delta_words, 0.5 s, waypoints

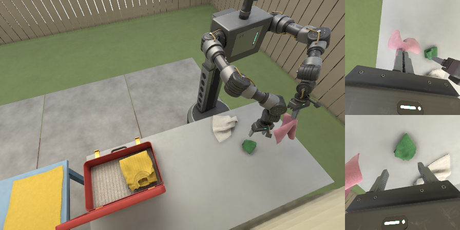R 519 994 532, 1 100 0, -99 1 -15, 79. L 718 883 587, 10 95 -29, -95 0 -32, 3. Base. Camera 1146, -2 82 57, 100 3 0

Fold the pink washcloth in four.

R away 1 L left 13 down 37 away 36 tipaway 1 close 3 B500500500
